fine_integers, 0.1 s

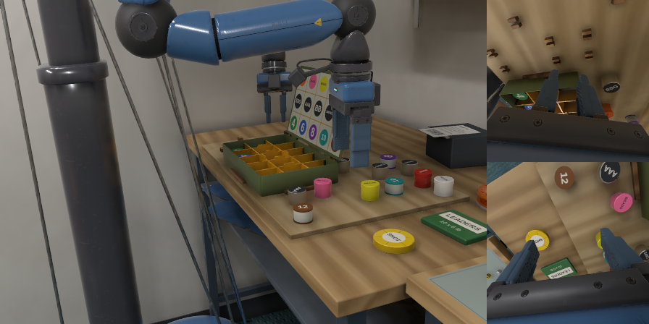R 315 -280 137, 0 0 -100, 22 97 0, 94. L 372 214 92, -10 -24 -97, 93 -37 0, 29. Base. Camera -80 -958 376, 27 91 -31, 95 -31 -6
31521,-27971,13679,-3532,-31190,40,9400,37225,21354,9165,24696,16654,-3234,2943,0,0,0

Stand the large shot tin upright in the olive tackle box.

31488,-28006,13694,-3532,-31186,37,9400,41261,20988,8910,25494,14729,-4434,4643,-6,10,1
